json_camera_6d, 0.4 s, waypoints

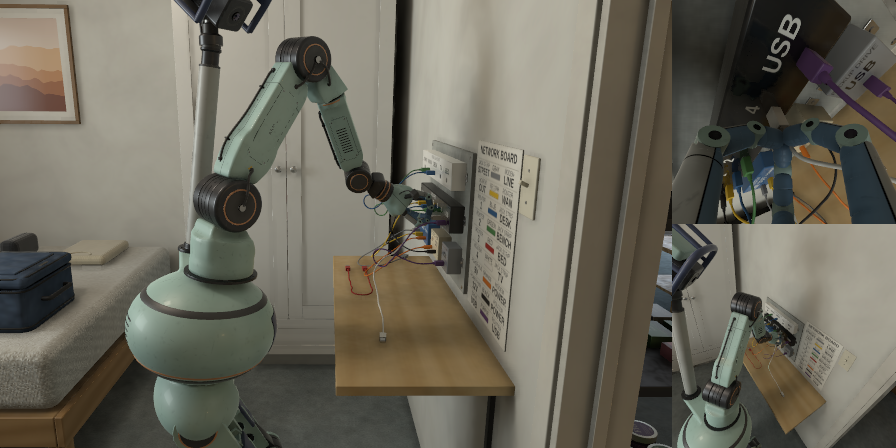R 268 -19 1457, 83 44 34, -53 82 22, 0, tips 0 -9 133, 9 2 134, -5 2 135. Base. Camera 1344, 1 -97 -23
{"arm": {"position": [0.268, -0.019, 1.457], "rotation": [0.177, 0.360, -0.916, -0.528, 0.820, 0.220], "gripper": 0.000, "thumb": [0.000, -0.009, 0.133], "index": [0.009, 0.002, 0.134], "middle": [-0.005, 0.002, 0.135]}, "base": [0.000, 0.000, 0.000]}

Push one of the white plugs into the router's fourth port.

{"arm": {"position": [0.265, -0.019, 1.457], "rotation": [0.178, 0.358, -0.916, -0.530, 0.820, 0.218], "gripper": 0.031, "thumb": [0.000, -0.022, 0.133], "index": [0.021, 0.012, 0.133], "middle": [-0.021, 0.012, 0.132]}, "base": [0.000, 0.000, 0.000]}
